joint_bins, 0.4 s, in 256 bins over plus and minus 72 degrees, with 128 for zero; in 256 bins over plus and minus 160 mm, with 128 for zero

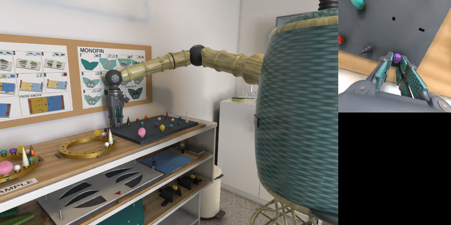R joints 109 50 60 90 103 75 -116, 819 -356 869, 0 0 -100, 49 87 0, 20. Torso joints 567. Base. Camera 332 661 1162, 19 -96 -21, -98 -20 0

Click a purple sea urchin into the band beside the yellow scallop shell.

129 128 128 128 129 130 128 0 128 128 128 128
